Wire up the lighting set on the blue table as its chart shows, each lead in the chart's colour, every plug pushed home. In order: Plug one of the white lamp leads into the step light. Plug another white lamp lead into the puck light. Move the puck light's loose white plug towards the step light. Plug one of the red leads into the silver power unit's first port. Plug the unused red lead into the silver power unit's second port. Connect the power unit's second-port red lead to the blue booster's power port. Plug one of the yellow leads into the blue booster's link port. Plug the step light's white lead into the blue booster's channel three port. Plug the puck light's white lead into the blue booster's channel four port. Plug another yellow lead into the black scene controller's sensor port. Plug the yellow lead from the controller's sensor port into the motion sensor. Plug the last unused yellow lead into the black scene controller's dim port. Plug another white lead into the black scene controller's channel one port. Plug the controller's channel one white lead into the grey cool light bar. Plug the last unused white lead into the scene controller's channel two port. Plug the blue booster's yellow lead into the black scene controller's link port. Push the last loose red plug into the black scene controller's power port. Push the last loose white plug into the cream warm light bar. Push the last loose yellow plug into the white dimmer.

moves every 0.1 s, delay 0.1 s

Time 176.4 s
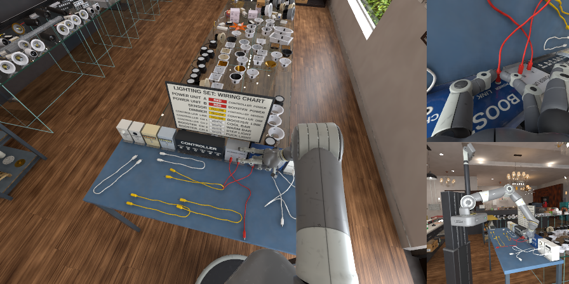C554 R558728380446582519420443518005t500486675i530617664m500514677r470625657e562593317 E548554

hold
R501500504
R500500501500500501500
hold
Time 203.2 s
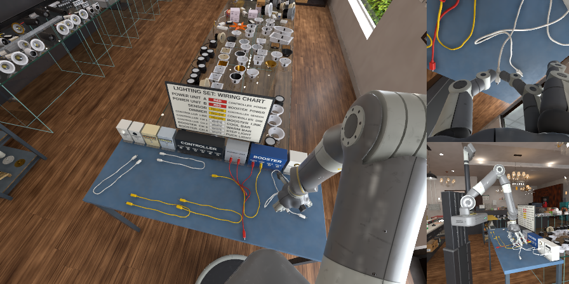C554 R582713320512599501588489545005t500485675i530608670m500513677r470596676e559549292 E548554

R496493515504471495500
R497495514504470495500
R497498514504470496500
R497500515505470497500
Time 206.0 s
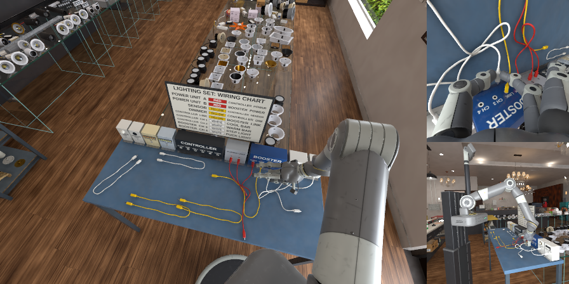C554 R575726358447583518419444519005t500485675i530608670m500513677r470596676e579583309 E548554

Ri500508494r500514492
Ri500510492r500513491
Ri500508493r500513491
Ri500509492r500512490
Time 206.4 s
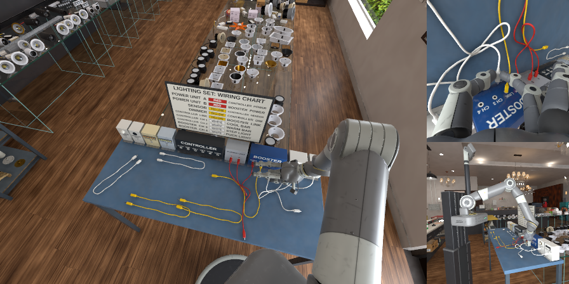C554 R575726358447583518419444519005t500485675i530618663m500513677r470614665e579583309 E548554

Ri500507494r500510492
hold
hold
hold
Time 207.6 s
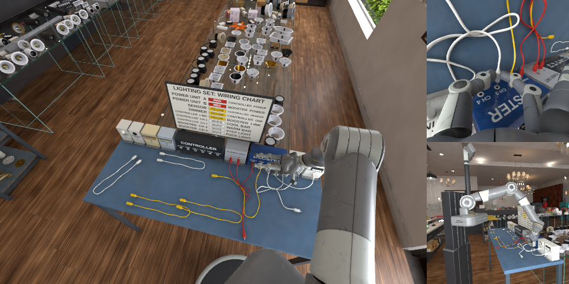C554 R578728371446582517420443517005t500485675i530626656m500513677r470624657e580592312 E548554

R501500503
R501500503
R501500504501501499500
R501499505
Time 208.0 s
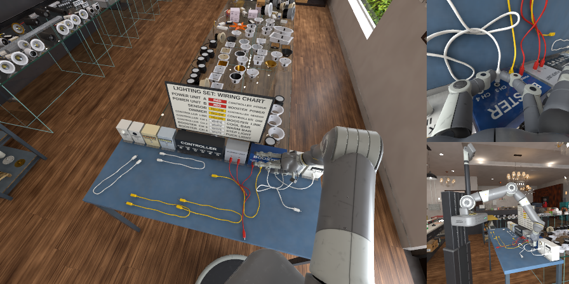C554 R579728372446582518419443518005t500485675i530626656m500513677r470624657e580592313 E548554

R501499504501500500500
hold
R500500503
hold
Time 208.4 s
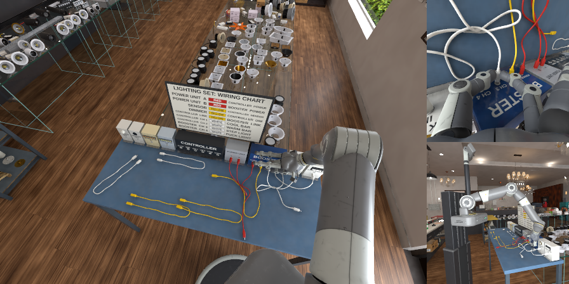C554 R579728373446582518419443517005t500485675i530626656m500513677r470624657e580592313 E548554

hold
R500500505
R501499507
R501499508501500500500
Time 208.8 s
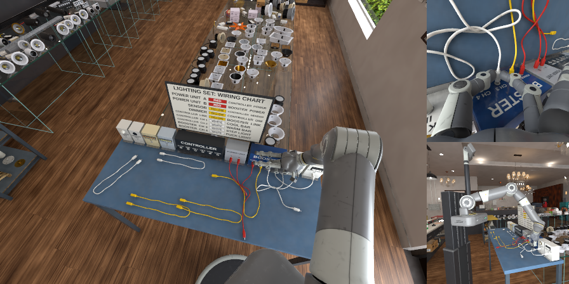C554 R579728373446582518419443517005t500485675i530626656m500513677r470624657e580593313 E548554

R501499509
R501499509502501499500
R501499509
R500500507
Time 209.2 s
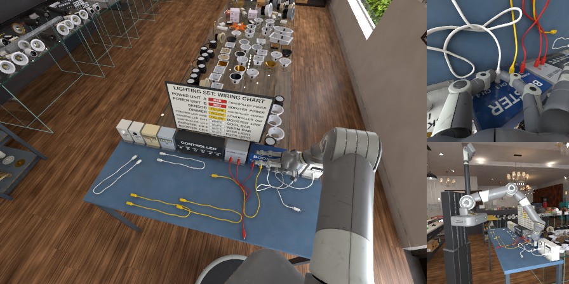C554 R579728375447582519419444517005t500485675i530626656m500513677r470624657e580593313 E548554

R500499506
R500499503500500501500
R499500501499500501500
hold
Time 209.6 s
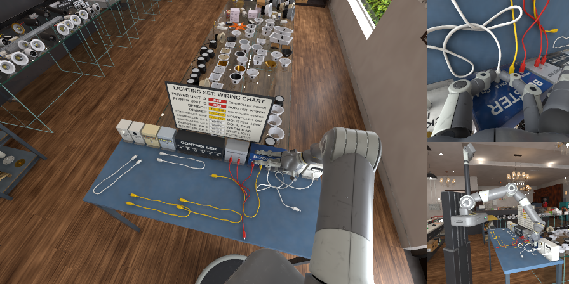C554 R579728374446582519419443517005t500485675i530626656m500513677r470624657e580593313 E548554

hold
R500500501t500511496m500483493r500501499
R500500500t500501500m500499500r500501500
Rt500498500m500501500
R499500500t500497500m500502500
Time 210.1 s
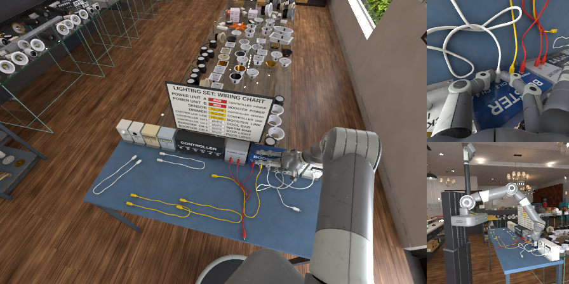C554 R579728374446582519419444517008t500484676i530626656m500514677r470624657e580593313 E548554

Rt500497499m500503499
R500500499t500495500m500505500
R501496495t500494500i500499501
R503492489m500504501
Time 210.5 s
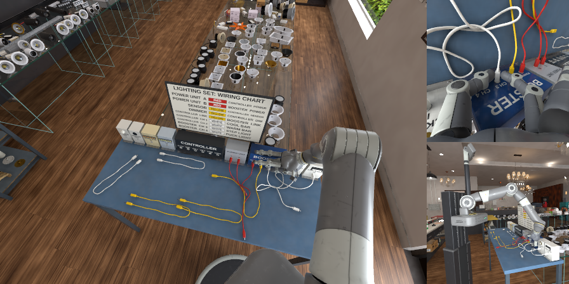C554 R579728374446582518419443517016t500480675i530626656m500518677r470625657e580592312 E548554

R506487477500501499500
R508485466499503497500
R510486460498506493500
R513490460496510490500
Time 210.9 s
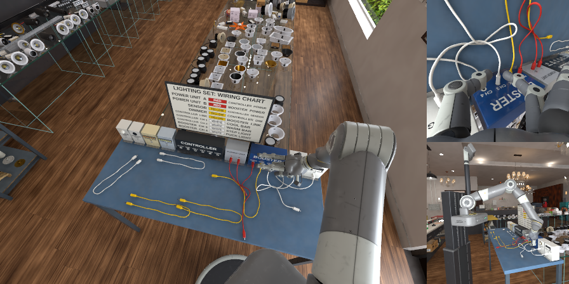C554 R582722362450584520418447521022t500476675i530625656m500521678r470625657e579579308 E548554

R514494464494515489500
R516498468493520488500
R514499473493526489500
R513498476493531490500
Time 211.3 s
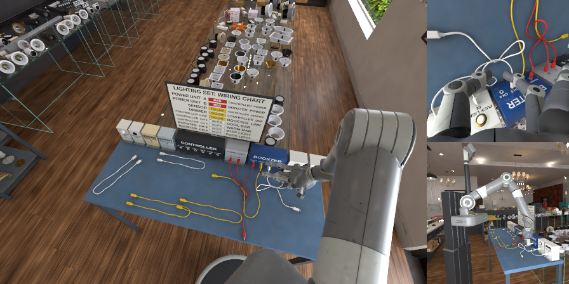C554 R589720347471593523420463547022t500476675i530625657m500521678r470625657e571567304 E548554

R512499478492533492500
R511499480491533493500
R510499482491533495500
R509499484492533496500
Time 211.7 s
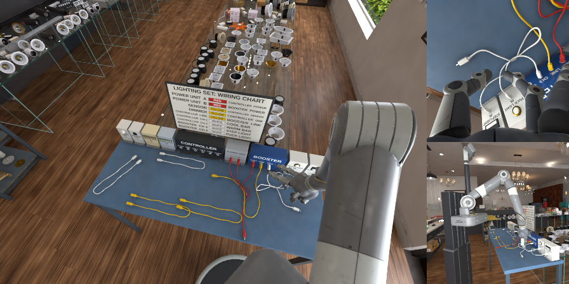C554 R595720337493598520451479585022t500476675i530625657m500521678r470625657e563562302 E548554

R508500485492531497500e467506508
R508500487492530498500e457514513
R508500488493529499500e454521514
R508501488493529500500e460525513
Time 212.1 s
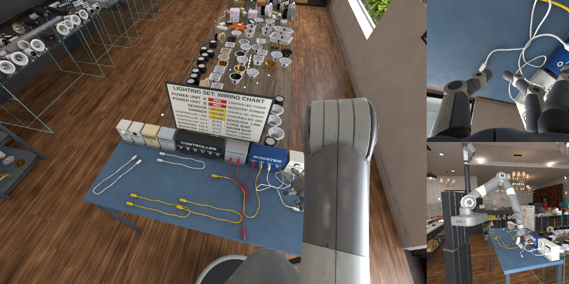C554 R599720330504599509497491600022t500476675i530625657m500521678r470625657e547567307 E548554

R509501488493529501500e467527512
R509504488494527501500e481525511
R507508490495523502500e496519509
R504510493496516502500e504513507
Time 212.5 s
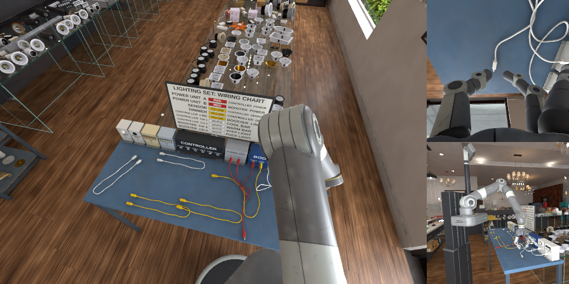C554 R603721324504600498539500592022t500476675i530625657m500521678r470625657e538577311 E548554

R503509496498508501500e504509505
R501505499e502505502
Re501501500
R500500500500500500500
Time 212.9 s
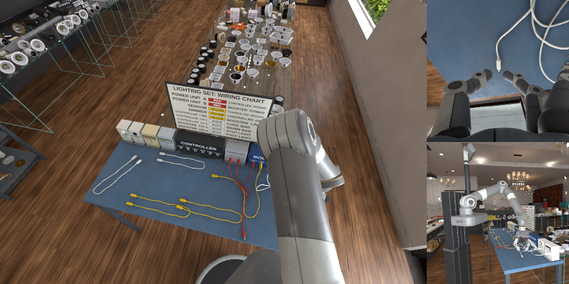C554 R604724323502600495549503587022t500476675i530625657m500521678r470625657e539579312 E548554

R500500499
hold
Re510490497
Re522482494
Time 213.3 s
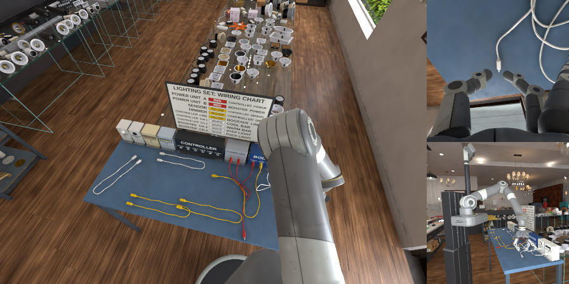C554 R604724323502600495549503587022t500476675i530625657m500521678r470625657e542578312 E548554

Re527482493
Re526485493
Re526485492
Re525488492
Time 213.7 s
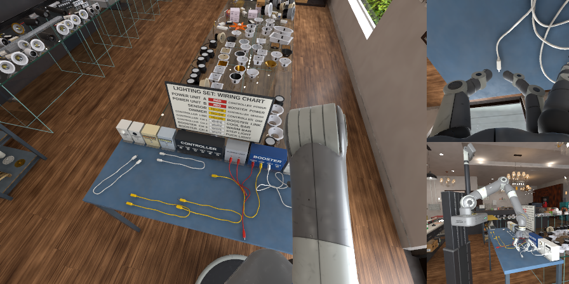C554 R603724323502600495549503587022t500476675i530625657m500521678r470625657e553571309 E548554

Re523489492
Re523490492
Re522491492
Re520493492
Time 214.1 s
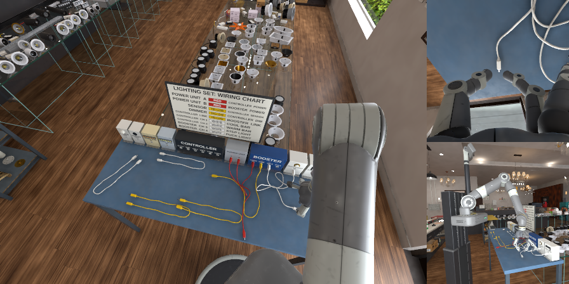C554 R603724323502600495549503587022t500476675i530625657m500521678r470625657e563566305 E548554

Re519494492
Re518495492
Re518495492
Re517496493
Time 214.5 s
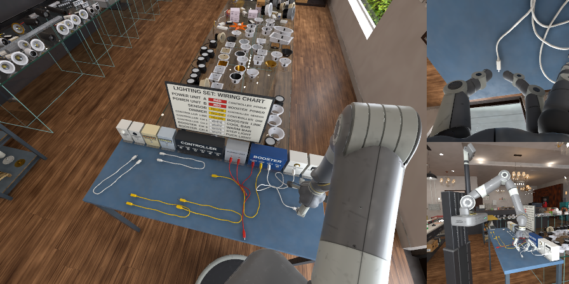C554 R603724323502600495549503587022t500476675i530625657m500521678r470625657e571564302 E548554

Re515497493
hold
hold
hold
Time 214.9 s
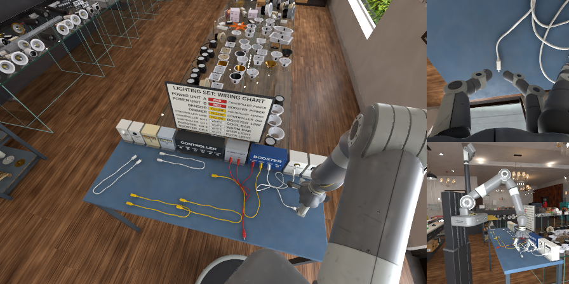C554 R603724323502600495549503587022t500476675i530625657m500521678r470625657e575563300 E548554

R498506501
R497513501500501500500
R496515502e495513511
R496515502e493514512
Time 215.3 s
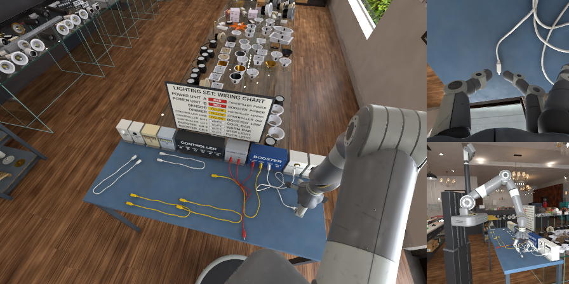C554 R602728323502600495550504587022t500476675i530625657m500521678r470625657e574567303 E548554

R498516501e496514510
R499517500e497515509
R500513500
R500507500
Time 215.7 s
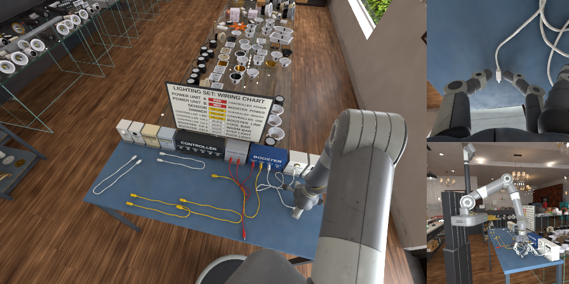C554 R601735324502600495550504587022t500476675i530625657m500521678r470625657e573573307 E548554

R500503499
Rm500501501
hold
Rm500501501
Rt500503500m500498501
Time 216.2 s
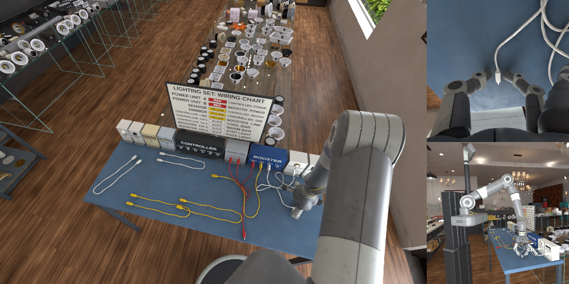C554 R602736324502600496550503587022t500476675i530625657m500521677r470625657e574573307 E548554

Rt500504501m500497501
Rt500504500m500496500
Rt500504500m500495500
Rt500505500m500495500
Rt500505500m500496500
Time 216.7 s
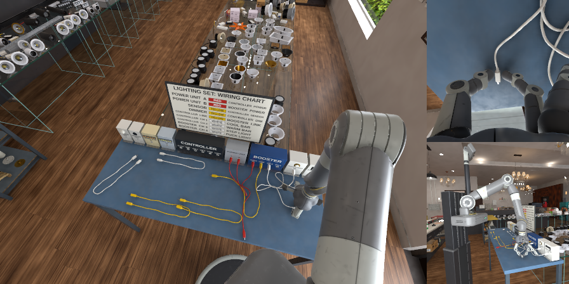C554 R602736324502600496550503587014t500480676i530625657m500517678r470625657e574573307 E548554

Rt500505500m500496500
Rt500502500m500501500
Rt500508496i500498502m500487495r500497503
Rt500517492i500494505m500474488r500493506
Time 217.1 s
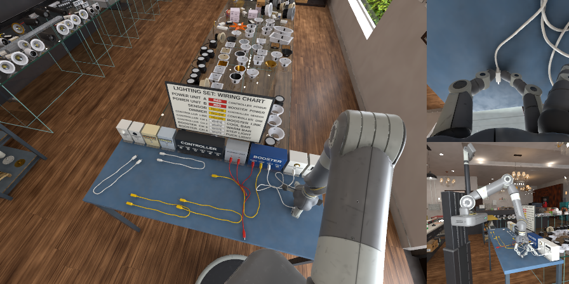C554 R602736324502600495550503587009t500484676i530625657m500515678r470625657e573573307 E548554

Rt500523488i500492507m500465481r500493506
Rt500522489i500492506m500467482r500492506
Ri500492506r500492506
Ri500492506r500492506
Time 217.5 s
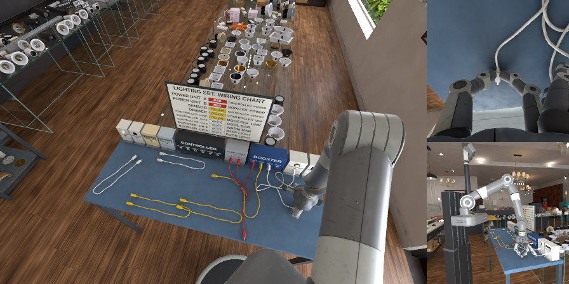C554 R602736324502600495550503587005t500485675i530615665m500513677r470615665e573574307 E548554

Ri500492505r500492505
R500499500i500492505r500492505
R500494500i500492505r500492505e492496500
R500487500i500492505r500492505e486491499
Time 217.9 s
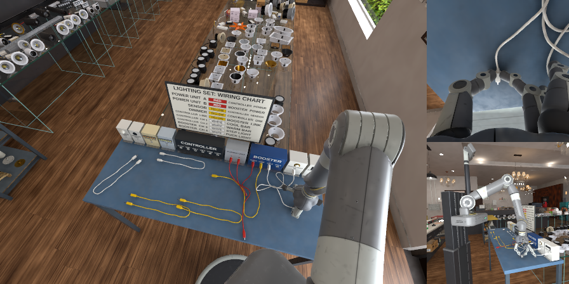C554 R601735324502600495550503587005t500485675i530606671m500513677r470606671e572573307 E548554

R499477501501498499500e481484496
R498470502501495499500e476479493
R496472506503490499500e480479490
R494478509505484498500e492480487
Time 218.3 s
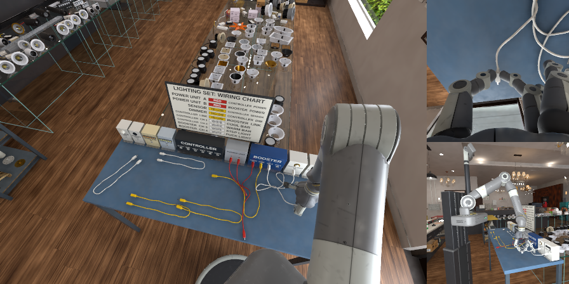C554 R601723325503600499542500591005t500485675i530600674m500513677r470600675e564564304 E548554

R493487511506479497500e509482486
R491494513507475498500
R491497514509474499500
R491498515509474500500
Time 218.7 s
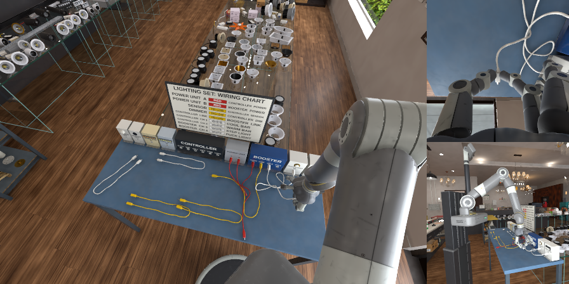C554 R597720331505599511506488599005t500485675i530600675m500513677r470600675e573558297 E548554

R491498515509473501500
R490499515510473502500
R491500515510474503500
R493500516509474504500
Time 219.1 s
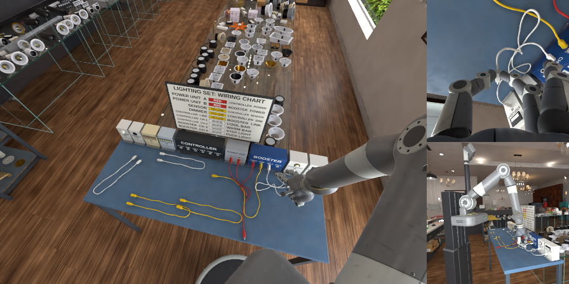C554 R592719338496597525466475591005t500485675i530600675m500513677r470600675e594559288 E548554

R493501517509473505500e544517480
R493503516509473506500e536520485
R493506518509471507500
R495508518508471508500
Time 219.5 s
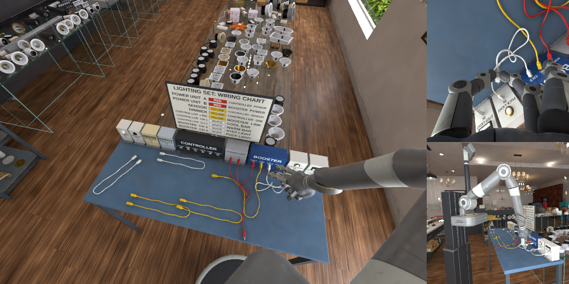C554 R589720346477592531436462566005t500485675i530600675m500513677r470600675e608567283 E548554

R496509517506473509500
R497510516505474509500e509528512
R497509515504477508500e502526516
R497508513503480507500e501526515
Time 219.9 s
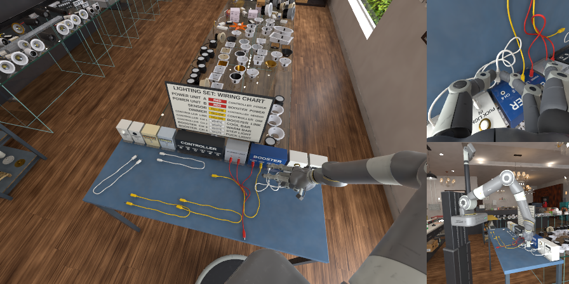C554 R587724353455586524421449534005t500485675i530600675m500513677r470600675e611579288 E548554

R498506509502485505500
R499504505501491503500
R499502502501496501500
hold
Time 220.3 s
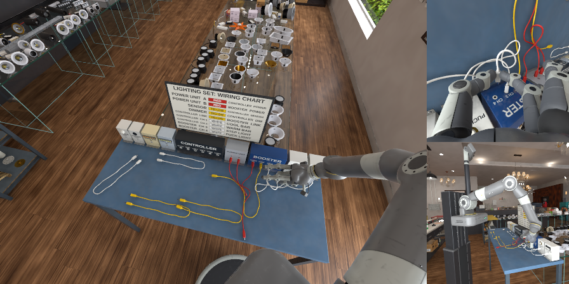C554 R586726355447583517419444519005t500485675i530600675m500513677r470600675e612585291 E548554

hold
Ri500507495r500508495
Ri500513492r500513492
Ri500513491r500513491
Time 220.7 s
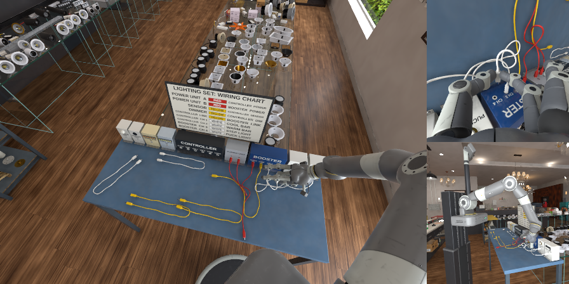C554 R586726355447583518419444519005t500485675i530606671m500513677r470606671e612585291 E548554

Ri500513491r500513491
Ri500513490r500512490
Ri500512491r500512490
Ri500508493r500509493
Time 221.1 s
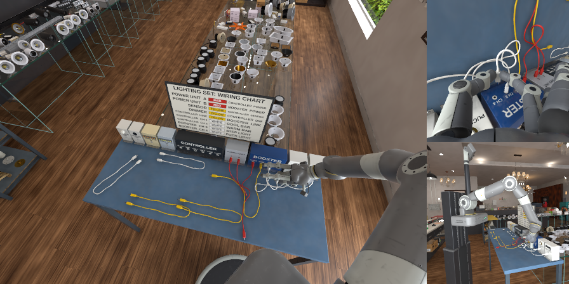C554 R586726355447583518419444519005t500485675i530622659m500513677r470621660e612585291 E548554

hold
hold
R502502511500502501500i500504496
R504504521500504501500
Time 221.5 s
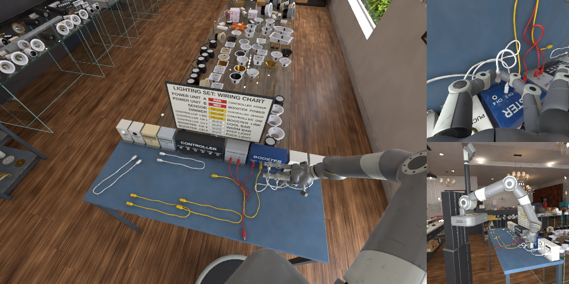C554 R586726358447583519420444520005t500485675i530623659m500513677r470625656e612587292 E548554

R505506524500504500500
R505505522500503500500
R503503516500502500500
R503501511
